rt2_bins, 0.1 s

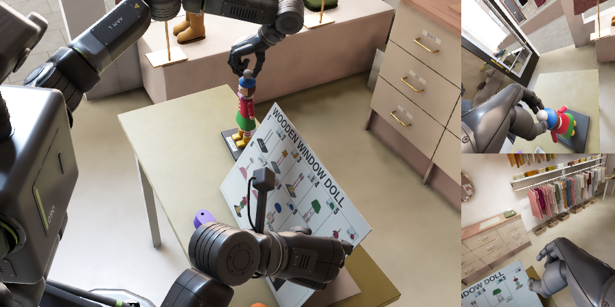R 571 -130 376, 28 71 -65, 93 -37 0, 24, tips 15 20 124, 15 74 125, 6 43 74, -10 40 66, -21 39 60. L 456 492 271, 0 0 -100, 94 -33 0, 21, tips 15 -26 125, 24 -62 126, 6 -61 125, -10 -40 66, -22 -39 60. Base. Camera 424 -565 982, -1 72 -70, 100 2 1

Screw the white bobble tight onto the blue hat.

0 128 128 128 128 128 128 190 128 128 128 128 128 128 128 128 128 128 128 128 128 128 128 128 128 128 128 128 117 206 128 128 128 128 128 128 128 130 127 128 128 128 128 128 128 128 128 128
